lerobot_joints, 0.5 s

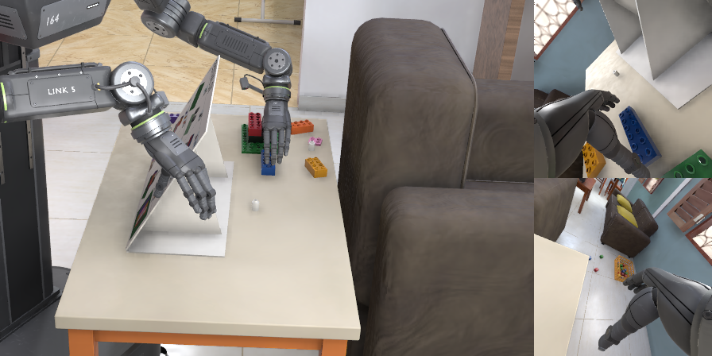R joints 54 58 -67 115 39 -69 59, 520 -227 242, 0 0 -100, 100 0 0, 81, tips 13 -10 103, 18 89 104, 3 90 105, -11 90 102, -24 88 86. L joints -14 43 7 84 83 -67 -82, 351 396 40, 0 0 -100, -49 87 0, 81, tips 13 20 98, 18 -99 98, 3 -99 100, -10 -99 97, -24 -96 79. Torso joints 670. Base. Camera 1198 -1279 923, -40 80 -45, 88 47 5
{"right_j1.pos": 54.0, "right_j2.pos": 58.2, "right_j3.pos": -67.4, "right_j4.pos": 115.1, "right_j5.pos": 38.7, "right_j6.pos": -68.6, "right_j7.pos": 59.4, "right_grip.pos": 100, "right_thumb_x.pos": 12.5, "right_thumb_y.pos": -10.3, "right_thumb_z.pos": 103.3, "right_index_x.pos": 17.7, "right_index_y.pos": 89.0, "right_index_z.pos": 104.3, "right_middle_x.pos": 3.3, "right_middle_y.pos": 89.6, "right_middle_z.pos": 105.3, "right_ring_x.pos": -10.5, "right_ring_y.pos": 89.9, "right_ring_z.pos": 102.2, "right_little_x.pos": -23.7, "right_little_y.pos": 87.8, "right_little_z.pos": 85.8, "left_j1.pos": -14.5, "left_j2.pos": 43.0, "left_j3.pos": 6.7, "left_j4.pos": 84.3, "left_j5.pos": 82.7, "left_j6.pos": -66.9, "left_j7.pos": -82.3, "left_grip.pos": 100, "left_thumb_x.pos": 12.5, "left_thumb_y.pos": 19.6, "left_thumb_z.pos": 98.4, "left_index_x.pos": 17.6, "left_index_y.pos": -99.3, "left_index_z.pos": 98.4, "left_middle_x.pos": 3.4, "left_middle_y.pos": -99.2, "left_middle_z.pos": 99.8, "left_ring_x.pos": -10.5, "left_ring_y.pos": -98.9, "left_ring_z.pos": 97.1, "left_little_x.pos": -23.7, "left_little_y.pos": -96.3, "left_little_z.pos": 79.0, "t1.pos": 670.0, "forward.pos": 0.0, "left.pos": 0.0, "turn_left.pos": 0.0}

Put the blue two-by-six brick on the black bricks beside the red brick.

{"right_j1.pos": 54.0, "right_j2.pos": 58.2, "right_j3.pos": -67.4, "right_j4.pos": 115.1, "right_j5.pos": 38.7, "right_j6.pos": -68.6, "right_j7.pos": 59.4, "right_grip.pos": 100, "right_thumb_x.pos": 12.5, "right_thumb_y.pos": -10.3, "right_thumb_z.pos": 103.3, "right_index_x.pos": 17.8, "right_index_y.pos": 89.0, "right_index_z.pos": 104.3, "right_middle_x.pos": 3.3, "right_middle_y.pos": 89.6, "right_middle_z.pos": 105.3, "right_ring_x.pos": -10.6, "right_ring_y.pos": 89.9, "right_ring_z.pos": 102.2, "right_little_x.pos": -23.7, "right_little_y.pos": 87.8, "right_little_z.pos": 85.8, "left_j1.pos": -12.3, "left_j2.pos": 41.2, "left_j3.pos": 4.8, "left_j4.pos": 79.4, "left_j5.pos": 82.2, "left_j6.pos": -65.7, "left_j7.pos": -85.9, "left_grip.pos": 100, "left_thumb_x.pos": 12.6, "left_thumb_y.pos": 16.8, "left_thumb_z.pos": 99.0, "left_index_x.pos": 17.6, "left_index_y.pos": -95.1, "left_index_z.pos": 100.4, "left_middle_x.pos": 3.4, "left_middle_y.pos": -96.7, "left_middle_z.pos": 100.7, "left_ring_x.pos": -10.6, "left_ring_y.pos": -97.8, "left_ring_z.pos": 97.4, "left_little_x.pos": -23.8, "left_little_y.pos": -94.8, "left_little_z.pos": 81.1, "t1.pos": 670.0, "forward.pos": 0.1, "left.pos": 0.0, "turn_left.pos": 0.0}
